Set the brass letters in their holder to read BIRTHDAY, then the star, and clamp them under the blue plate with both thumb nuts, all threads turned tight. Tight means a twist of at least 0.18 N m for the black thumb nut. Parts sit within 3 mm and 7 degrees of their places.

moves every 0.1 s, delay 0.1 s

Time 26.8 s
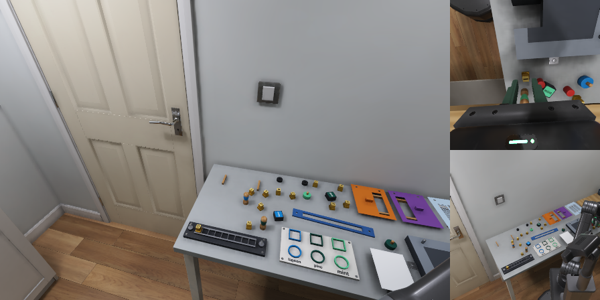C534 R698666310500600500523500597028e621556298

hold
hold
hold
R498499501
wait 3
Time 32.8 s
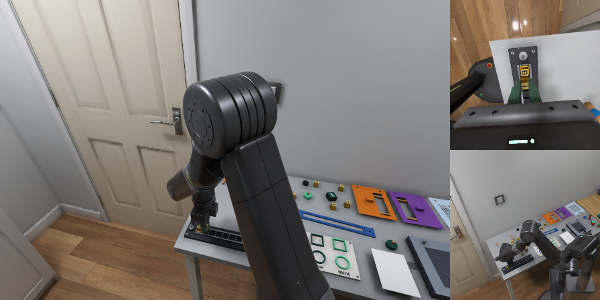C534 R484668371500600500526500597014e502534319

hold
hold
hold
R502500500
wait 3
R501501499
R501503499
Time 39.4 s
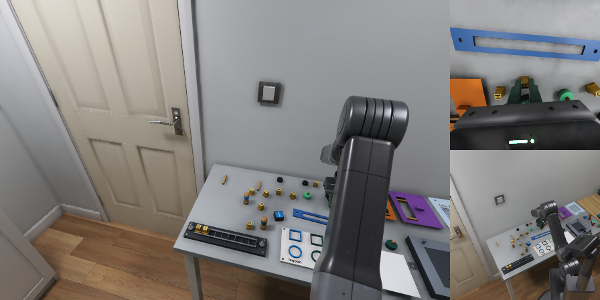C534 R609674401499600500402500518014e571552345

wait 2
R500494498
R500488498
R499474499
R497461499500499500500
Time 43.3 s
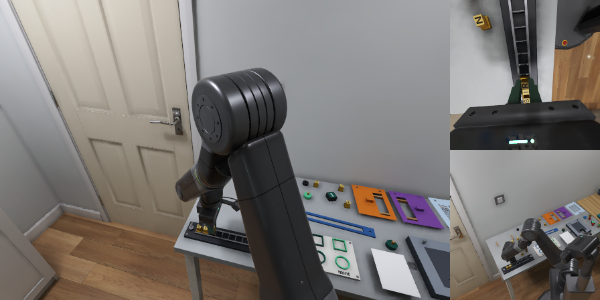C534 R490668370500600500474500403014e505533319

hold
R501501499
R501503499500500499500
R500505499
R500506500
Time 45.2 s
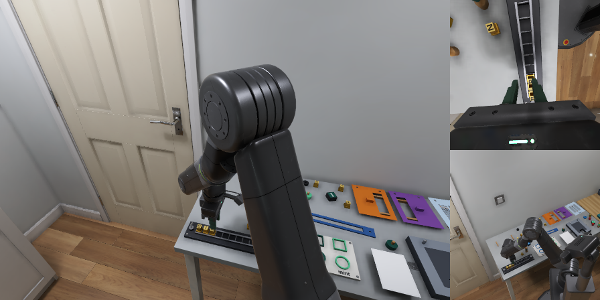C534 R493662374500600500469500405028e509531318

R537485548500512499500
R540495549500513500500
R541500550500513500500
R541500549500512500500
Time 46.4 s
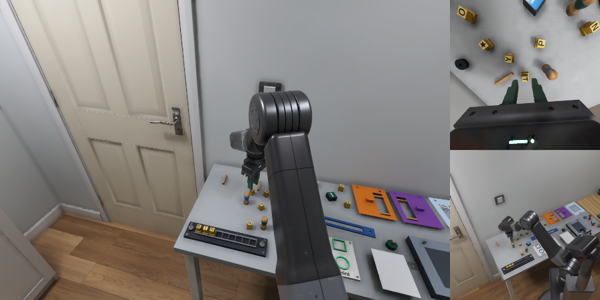C535 R531666421500600499432500427028e527550348

hold
hold
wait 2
R499498498
hold
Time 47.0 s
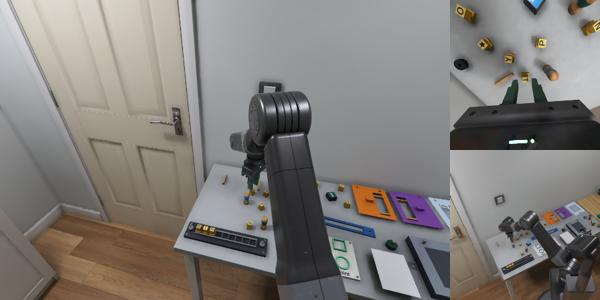C535 R531666421500600500432500427028e527550348

hold
hold
R500503499
R500508499
R500513500
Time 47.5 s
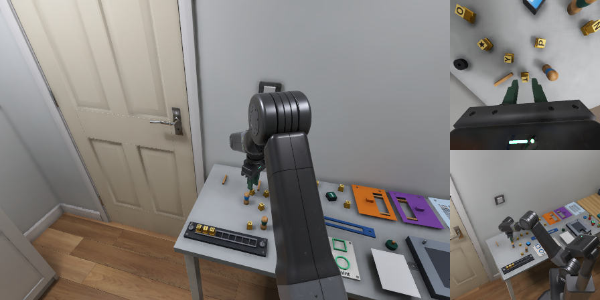C534 R530667421500600500432500427028e527550348

R499515500
R500514499
R500510499500500500472
R500505499
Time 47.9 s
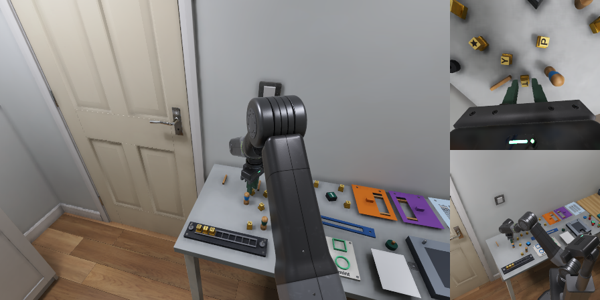C535 R530673421500600500432500427028e526554351

hold
hold
hold
hold
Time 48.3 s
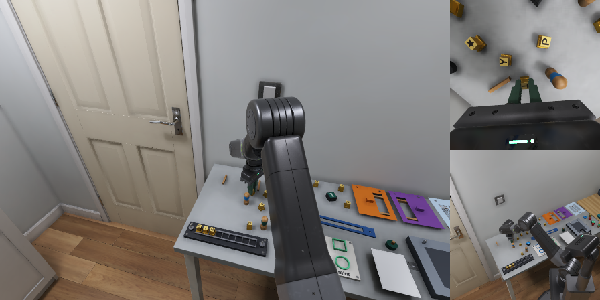C535 R530674421500600500432500427014e526554351

R500498499
R500494499
R500487498
R500472498500502500500
R498459496500506500500
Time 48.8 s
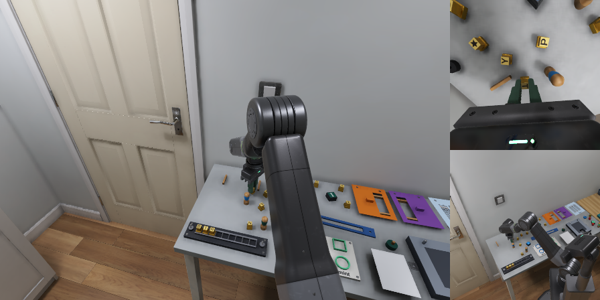C535 R530671421500600500431500427014e526553350

R493454489500518500500
R488458480500531500500
R482471471500543500500
R478486464500550500500
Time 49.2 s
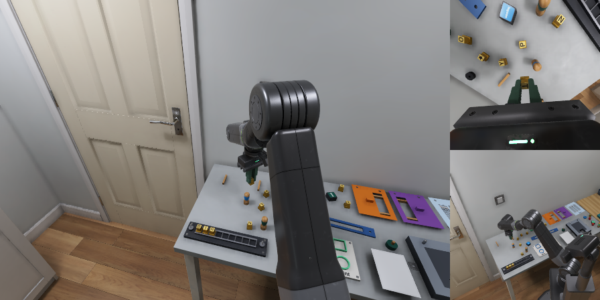C535 R526653416500600500411500454014e526543341

R475495460500553500500
R474498459500553500500
R474499459500553500500
R475500459500554500500
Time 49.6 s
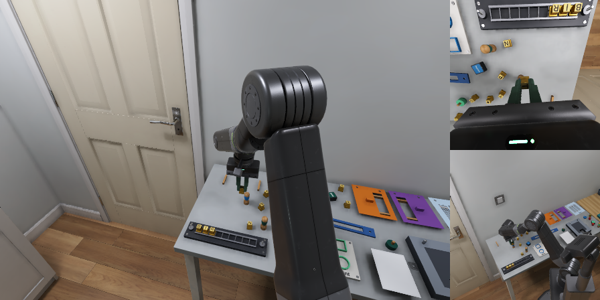C534 R516651399501600500404500529014e522534329

R475499459500554501500
R475500459500554501500
R475507460500554500500
R475517461500553500500
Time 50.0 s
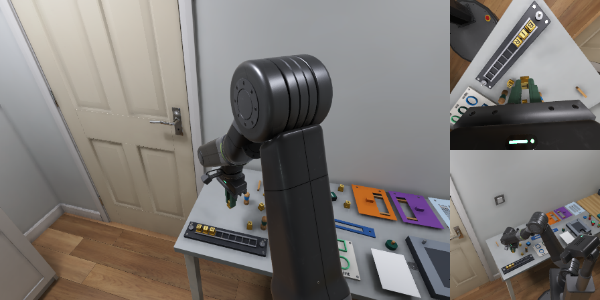C534 R505652382500600500454500589014e518528319

R479529467500548500500
R484536474500542500500
R491529484500528501500
R496517491500515501500
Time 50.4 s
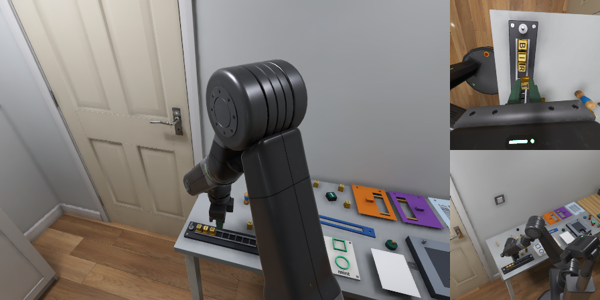C534 R497663370501600500513500599014e510530317

R500507496
R501502499
hold
hold
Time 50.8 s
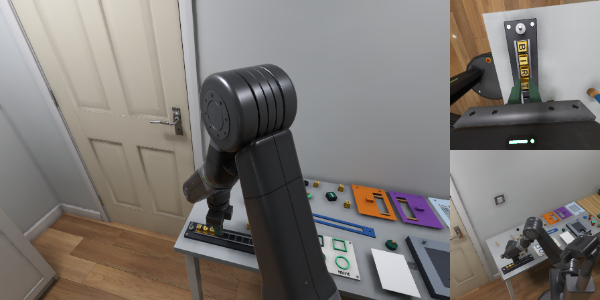C534 R496668368500600500526500597014e508531319

hold
hold
hold
R501500500
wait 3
R501501500
R501503500501501500500
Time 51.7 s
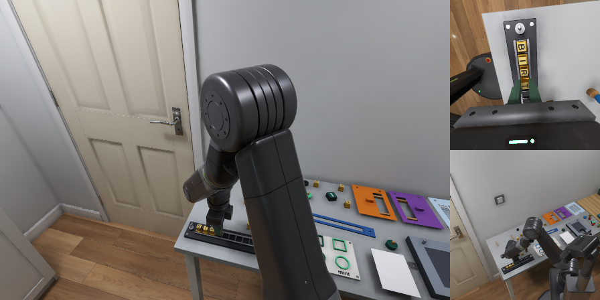C534 R496668368500600500526500597014e508532319

R500505499
R500506499
R500505500
R501504500500499500514
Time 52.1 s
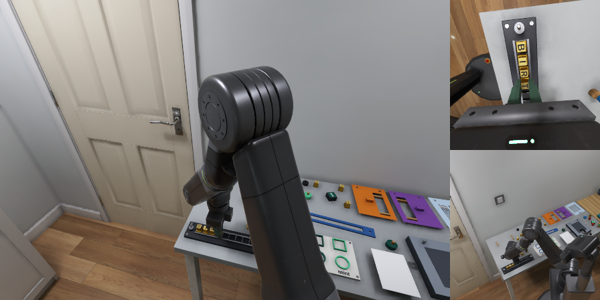C534 R496669368500600501527499596014e507533320

R501502499
R501501499500500500500
hold
hold
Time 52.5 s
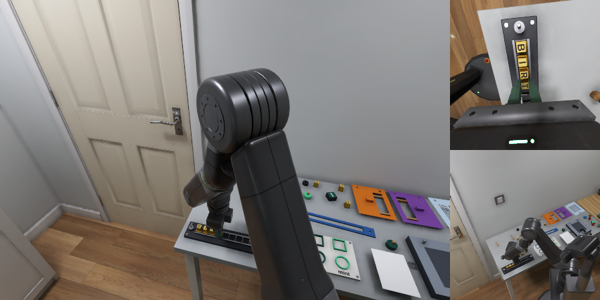C534 R496671368500600500526499597014e507533321

hold
R501498500
R502495500
R504489500500498500500
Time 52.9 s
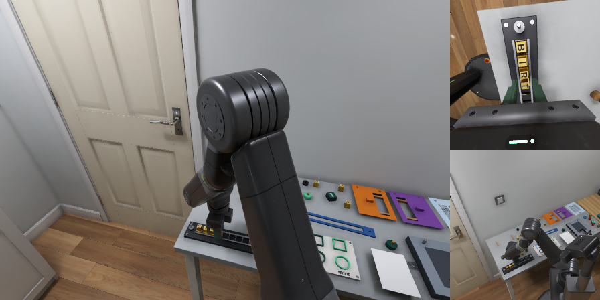C534 R496671368500600500526499597028e507533321

R513477502500494500500
R524466506500490500500
R539466510500485500500
R551473514500482500500
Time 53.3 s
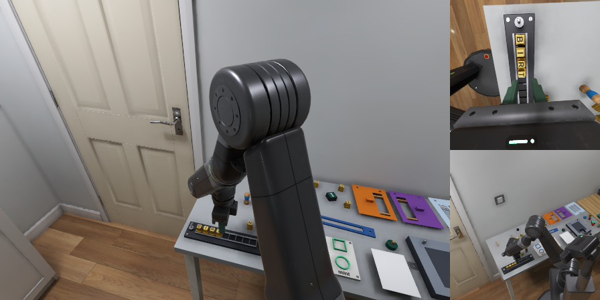C534 R499664369500600500520499598028e513528316

R558485516500480500500
R561494516500479500500
R563499516500479500500
R563500516500480499500
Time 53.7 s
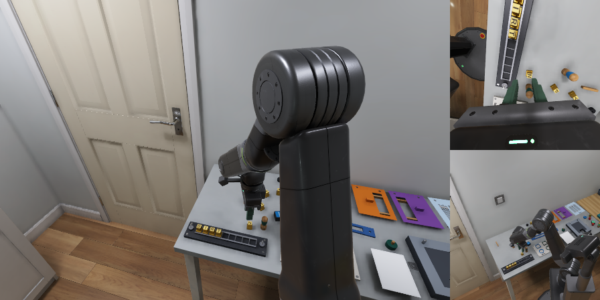C534 R524655376499600501489499599028e526525316

R563500516500480499500
R562501517500479499500
R562500517500479499500
R562500516500480499500
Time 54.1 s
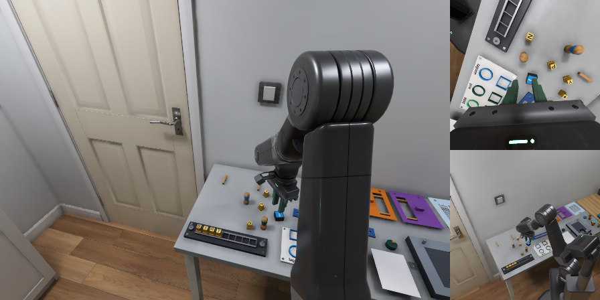C534 R551654383499600500460500592028e538527322

R563500516500480500500
R563500516501479500500
R562500516501479499500
R562499516500479499500
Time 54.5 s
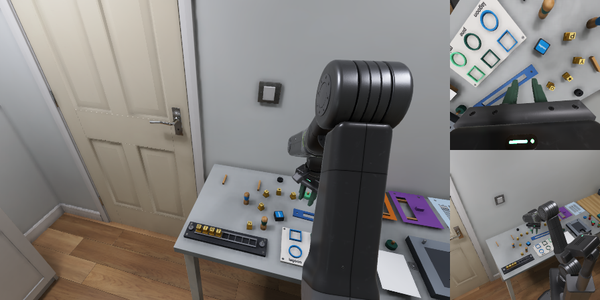C534 R577655390499600500435499576028e551532328

R562500516500480499500
R561500516501480499500
R559503515501479499500
R555508513500480500500
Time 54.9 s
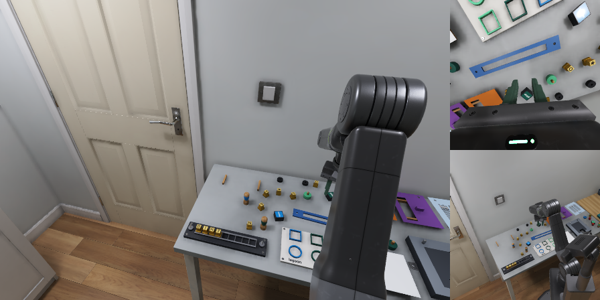C534 R604655398500600501415499553028e565540335

R544519510500483500500
R530526507500487499500
R516522504501492499500
R506514501
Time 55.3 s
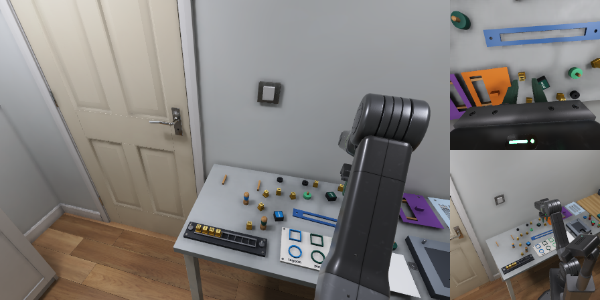C534 R623662402499600500404500530028e576551342

R501506499
hold
hold
hold
hold
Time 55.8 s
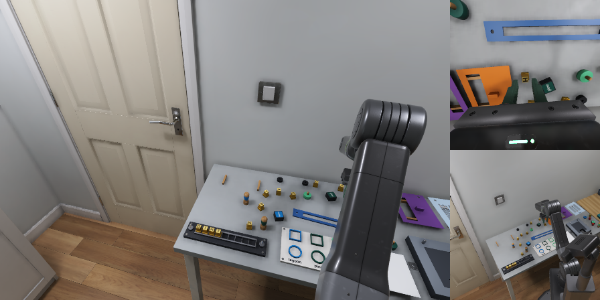C534 R625666403500600501404500527028e578553343

R499499499
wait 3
R500503499499500500500
R500507500
R500512500500499500500
R500515500500499500500
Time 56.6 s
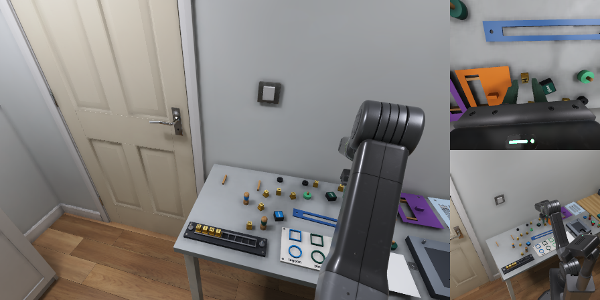C534 R625668403500600500404500527028e578555344

R500514499
R500510499500500500472
R499505498
hold
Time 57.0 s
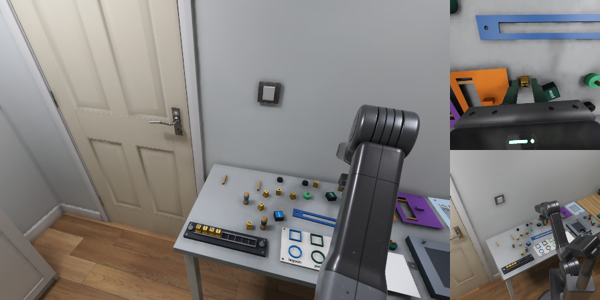C535 R625674403500600500403500526028e579558346

hold
hold
hold
R500498500
R500494500
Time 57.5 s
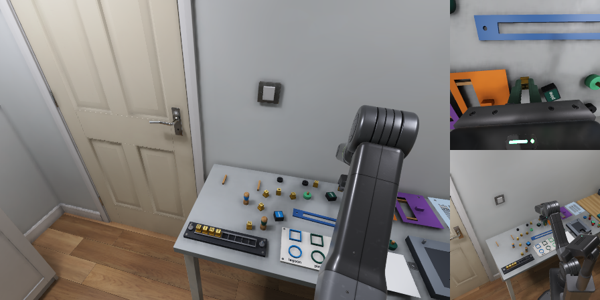C534 R625674403500600500403500526014e579558347

R500487499
R499472498
R497459498500502500500
R487454495500506500500
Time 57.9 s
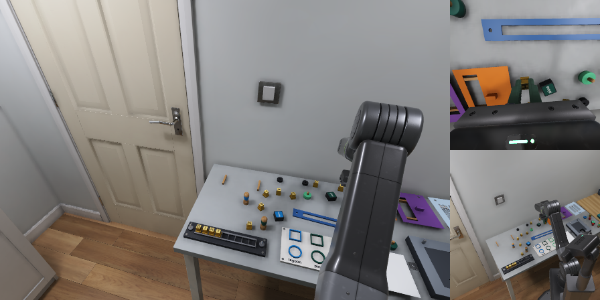C535 R624666403500600500404500527014e578555344

R475459491500511500500
R459472487500516500500
R447485483500520500500
R438495481500522500500
